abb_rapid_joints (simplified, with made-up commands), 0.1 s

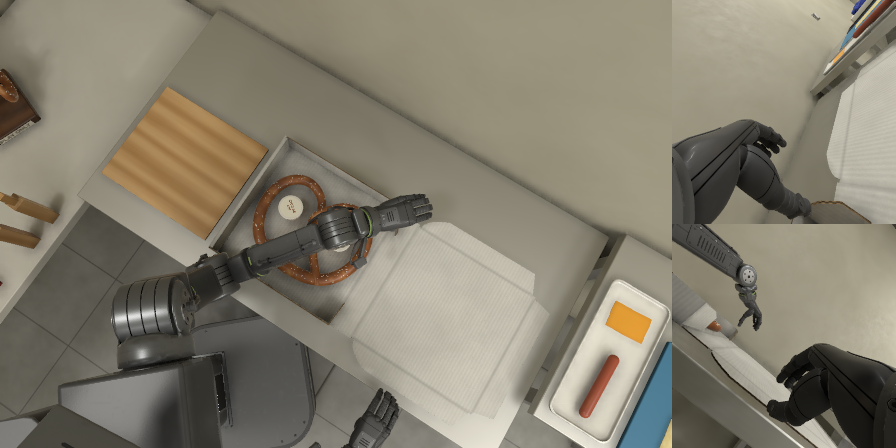R joints -6 33 -38 110 -57 5 77, 403 -23 35, 49 55 -67, 45 50 74, 24, tips 13 22 104, 18 58 105, 3 60 105, -10 61 102, -23 62 92. L joints 0 13 13 113 11 -49 -8, 539 348 98, 47 19 -86, -88 0 -47, 67, tips 12 1 105, 18 -80 106, 3 -79 105, -11 -79 102, -24 -80 90. Torso joints 768. Base. Camera 335 149 1153, 4 20 -98, 99 -17 0
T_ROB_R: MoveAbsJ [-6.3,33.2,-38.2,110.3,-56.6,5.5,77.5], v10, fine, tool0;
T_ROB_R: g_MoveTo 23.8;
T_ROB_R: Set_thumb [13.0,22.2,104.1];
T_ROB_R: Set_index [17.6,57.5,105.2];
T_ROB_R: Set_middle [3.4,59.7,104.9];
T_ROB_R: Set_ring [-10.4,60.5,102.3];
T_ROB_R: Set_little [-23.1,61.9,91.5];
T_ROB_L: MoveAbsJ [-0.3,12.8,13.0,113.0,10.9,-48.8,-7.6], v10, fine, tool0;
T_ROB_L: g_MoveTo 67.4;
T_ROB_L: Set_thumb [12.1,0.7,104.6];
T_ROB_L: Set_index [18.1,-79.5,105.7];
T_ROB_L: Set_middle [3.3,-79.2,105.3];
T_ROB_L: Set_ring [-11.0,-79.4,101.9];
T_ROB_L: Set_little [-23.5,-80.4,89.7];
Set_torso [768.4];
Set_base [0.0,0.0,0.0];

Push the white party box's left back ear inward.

T_ROB_R: MoveAbsJ [-6.3,33.3,-38.3,110.3,-56.5,5.4,77.5], v10, fine, tool0;
T_ROB_R: g_MoveTo 28.0;
T_ROB_R: Set_thumb [12.8,18.5,104.2];
T_ROB_R: Set_index [17.6,60.0,105.4];
T_ROB_R: Set_middle [3.4,59.2,105.2];
T_ROB_R: Set_ring [-10.5,60.4,102.3];
T_ROB_R: Set_little [-23.0,61.7,91.5];
T_ROB_L: MoveAbsJ [3.9,9.5,12.9,105.9,5.6,-41.0,1.0], v300, fine, tool0;
T_ROB_L: g_MoveTo 67.8;
T_ROB_L: Set_thumb [12.1,0.6,104.6];
T_ROB_L: Set_index [18.0,-79.7,105.7];
T_ROB_L: Set_middle [3.3,-79.4,105.3];
T_ROB_L: Set_ring [-10.9,-79.6,101.9];
T_ROB_L: Set_little [-23.4,-80.6,89.6];
Set_base [-0.1,0.1,0.0];
